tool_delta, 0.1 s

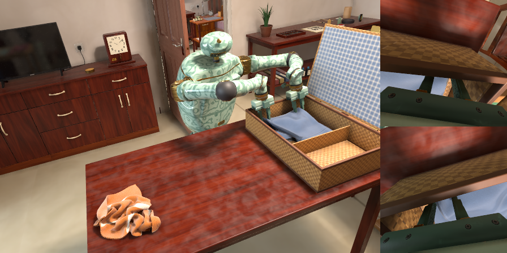R 334 747 1270, 15 98 -10, 94 -11 32, 35. L 542 749 1347, 17 98 -9, 93 -13 33, 36. Base. Camera 1596, -5 51 86, 99 10 0

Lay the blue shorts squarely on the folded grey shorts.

R500498499500501499506 L500500500500500499506 B500500500
